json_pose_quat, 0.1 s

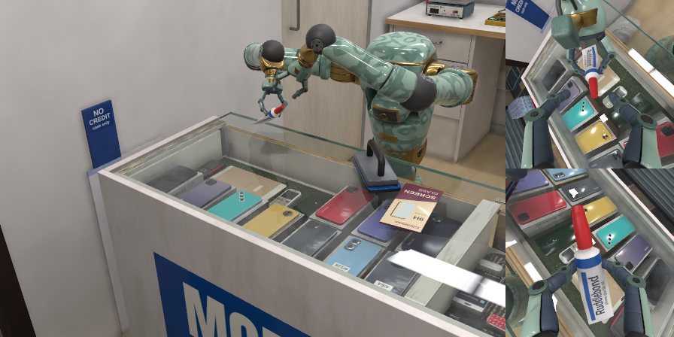R 436 -160 111, 57 42 -71, 77 -58 28, 21, tips 0 -16 95, 0 15 96. L 438 -115 178, 2 -56 -83, -64 63 -44, 40, tips 0 25 96, 0 -25 97. Camera 1450 636 652, -67 -57 -48, -63 77 -4
{"right": {"position": [0.436, -0.160, 0.111], "rotation": [0.045, -0.802, -0.457, -0.381], "gripper": 0.021, "thumb": [0.000, -0.016, 0.095], "index": [0.000, 0.015, 0.096]}, "left": {"position": [0.438, -0.115, 0.178], "rotation": [0.088, 0.329, -0.898, 0.279], "gripper": 0.040, "thumb": [0.000, 0.025, 0.096], "index": [0.000, -0.025, 0.097]}}

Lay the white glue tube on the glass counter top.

{"right": {"position": [0.431, -0.168, 0.091], "rotation": [0.037, -0.835, -0.493, -0.242], "gripper": 0.006, "thumb": [0.000, 0.013, 0.076], "index": [0.000, -0.024, 0.061]}, "left": {"position": [0.435, -0.100, 0.186], "thumb": [0.000, 0.026, 0.096], "index": [0.000, -0.026, 0.097]}}
